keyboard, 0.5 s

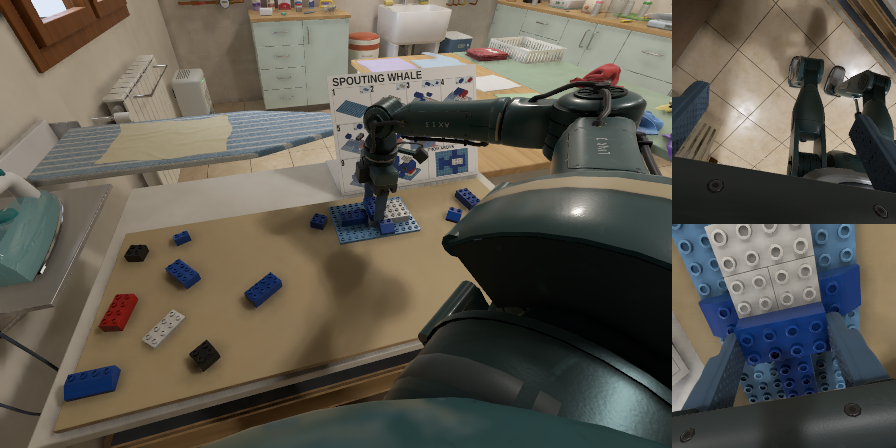R 87 438 546, -1 100 1, 23 1 -97, 62. L -391 191 -90, 0 100 0, 71 0 71, 110. Base. Head -45 43. Camera 1316, 0 67 74, 100 0 0

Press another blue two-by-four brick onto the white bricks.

R> r18 z11 B 0 0 0.1
